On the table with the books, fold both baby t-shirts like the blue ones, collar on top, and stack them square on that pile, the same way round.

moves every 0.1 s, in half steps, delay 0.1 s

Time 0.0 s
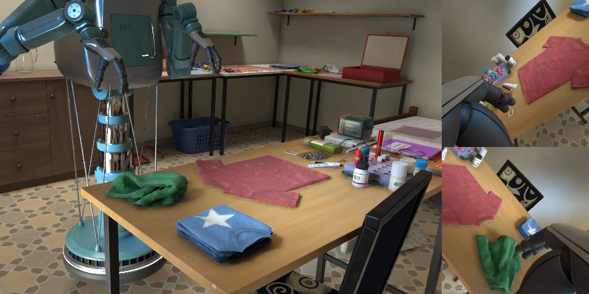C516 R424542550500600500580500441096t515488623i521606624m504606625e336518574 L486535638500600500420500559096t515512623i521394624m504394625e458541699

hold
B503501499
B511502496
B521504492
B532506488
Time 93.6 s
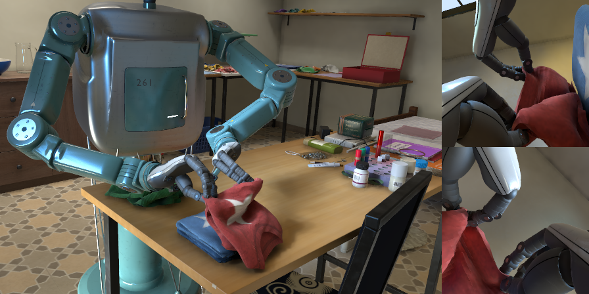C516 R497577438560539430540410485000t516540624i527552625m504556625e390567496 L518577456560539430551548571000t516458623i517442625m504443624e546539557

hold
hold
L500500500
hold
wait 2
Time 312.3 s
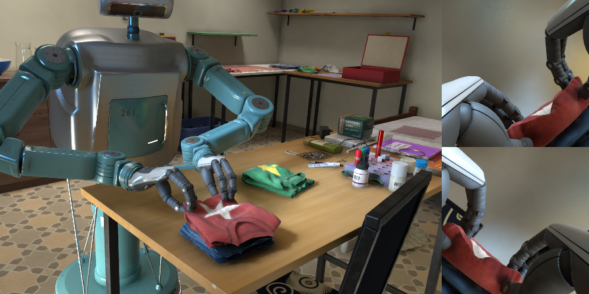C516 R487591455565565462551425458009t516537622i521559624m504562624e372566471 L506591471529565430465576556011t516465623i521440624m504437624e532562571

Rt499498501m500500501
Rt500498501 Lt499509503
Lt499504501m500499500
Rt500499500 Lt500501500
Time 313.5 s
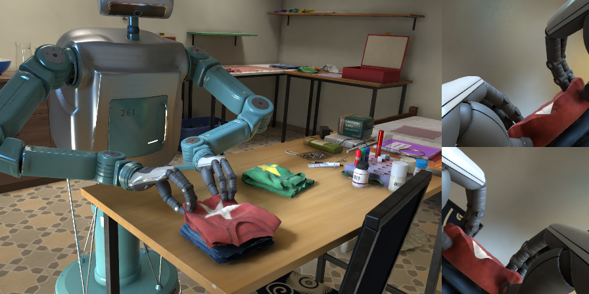C516 R487591455565565462551425458008t516537623i521558624m504561624e372566471 L506591471529565430465576556013t515467624i521440625m504438625e532562571

Ri500497499 Lt501486495i500509497m500505498
Rt501511496i500493498m500497499 Lt502481493i499512496m500507497
Rt501516494i500489496m500495498 Lt502477490i499515494m500508497
Rt502523490i499484494m500493497 Lt503477490
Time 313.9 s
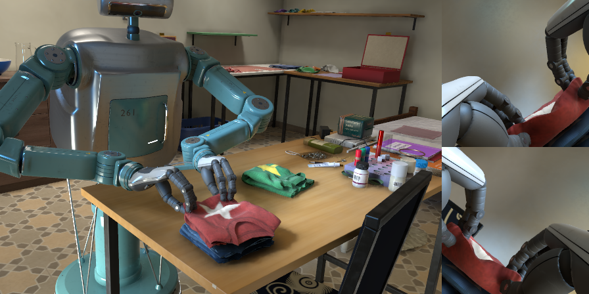C516 R487591455565565462551425458004t516539623i521557624m504559624e372566471 L506591471529565430465576556004t516461622i521443624m504442624e532562571

R500502500t503525489i499483493m501492497 Lt503476489i499516493m501508497
Rt503525488 Lt503476489
Rt503526488i498482492m501492497 Lt503475489i499517493m501508497
hold
Rm500492497 Lt503475488m500509496
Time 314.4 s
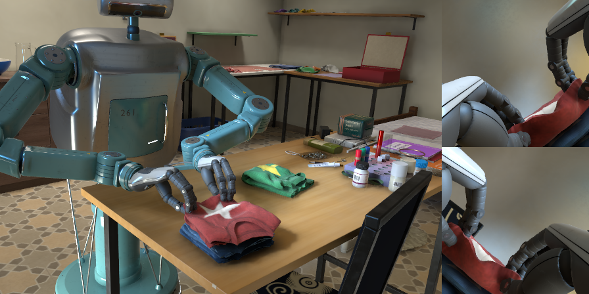C516 R487591455565565462551425458003t515539623i519557624m505558624e372566471 L506591471529565430465576556003t516461623i522443624m505442624e532562571

Ri502481492m500492497 Lt502474488i498518492
Rt504527487
Rm500491496
Rt503528487i493484493 Lm501510496
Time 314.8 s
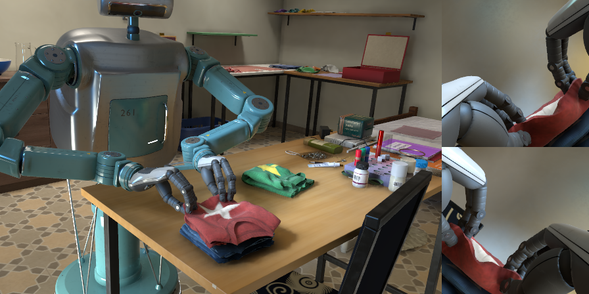C516 R487591455565565462551425458002t516539623i528553624m505558625e372566471 L506591471529565430465576556003t517461623i523443625m504442624e532562571

Li496518492
Rm500490495
Ri498482491 Li498519492
hold
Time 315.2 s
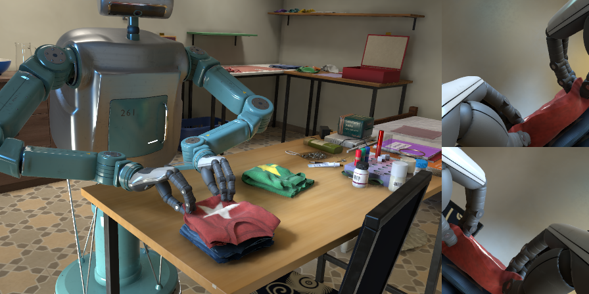C516 R487591455565565462551425458002t512539623i520555625m504558625e372566471 L506591471529565430465576556003t515461623i518443625m505443625e532562571

hold
R501498498t504528487i492487494m501490496 Lt502472487
R501494498 L500496500
R501490498i492486494 L500490500
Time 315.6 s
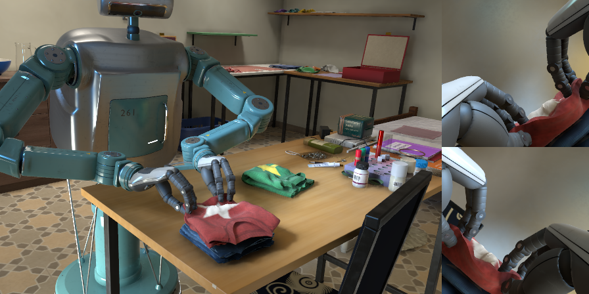C516 R487591455565565462551425458001t514540623i526553624m504558625e372566471 L506591471529565430465576556002t517462623i526446624m505443625e532562571

R501486498i495484492m500489495 L503486499m500510495
R501482498i497482492 L504482497
R501480498 L504480497
R502478496 L504476497
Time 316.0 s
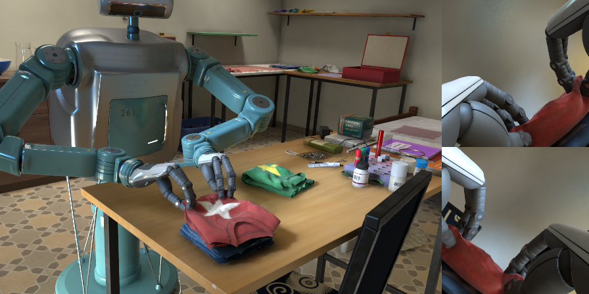C516 R487588454565565462551425458001t510540623i518554625m504558625e372564470 L507588470529565430465576556002t517462624i526446624m505443625e533560571

R504476497t509528487m501489495 L504476497
R504476497 L504476497
R504476497 L504476496e505482494
R505474494i502482491 L505474494
